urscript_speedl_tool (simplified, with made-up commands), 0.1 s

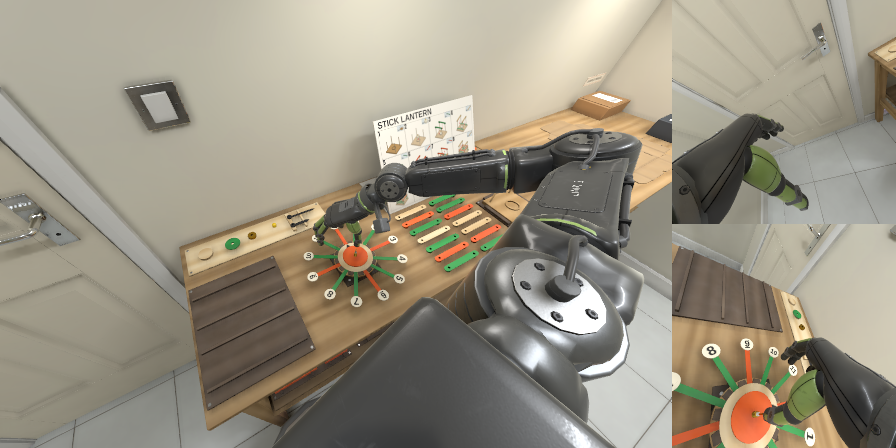R 8 516 406, -2 100 0, -99 -2 12, 78, tips 15 1 124, 24 93 125, 6 94 125, -10 40 66, -21 39 59. L -571 259 -174, 0 100 0, 66 0 -75, 96, tips 15 12 123, 21 -106 124, 4 -106 125, -13 -107 122, -28 -104 102. Base. Head -41 48. Camera 604, 0 74 67, 100 0 0

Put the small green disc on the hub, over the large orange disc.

right: speedl(in_tool([0.010, 0.277, 0.007, 0.02, -0.01, 0.57]), a=5)
right: rq_move(110)
right: set_thumb([0.000, 0.000, 0.000])
right: set_index([0.000, 0.000, 0.000])
right: set_middle([0.000, -0.012, 0.000])
right: set_ring([0.000, 0.000, 0.000])
right: set_little([0.000, 0.000, 0.000])
left: speedl(in_tool([0.000, -0.007, 0.001, 0.00, 0.00, 0.00]), a=5)
left: rq_move(0)
left: set_thumb([0.000, 0.000, 0.000])
left: set_index([0.000, 0.000, 0.000])
left: set_middle([0.000, 0.000, 0.000])
left: set_ring([0.000, 0.000, 0.000])
left: set_little([0.000, 0.000, 0.000])
set_base([0.000, 0.000, 0.00])
set_head([0.00, 0.00])
